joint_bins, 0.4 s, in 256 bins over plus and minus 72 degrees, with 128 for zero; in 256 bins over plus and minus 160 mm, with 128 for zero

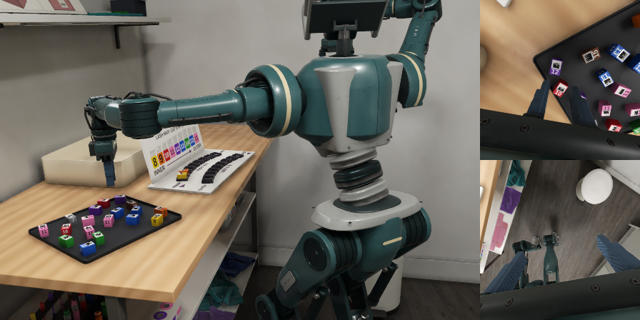R joints -21 137 33 98 -47 88 -150, 416 -296 1136, 0 0 -100, 0 -100 0, 110. L joints 80 94 -83 92 91 -86 -109, 347 569 905, 0 -1 -100, -96 29 0, 31. Torso joints 354. Base. Camera -886 775 1314, 85 -43 -29, -46 -89 -4

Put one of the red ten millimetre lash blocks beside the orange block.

128 128 128 128 128 128 128 255 124 125 126 117 130 134 94 73 128 128 128 128
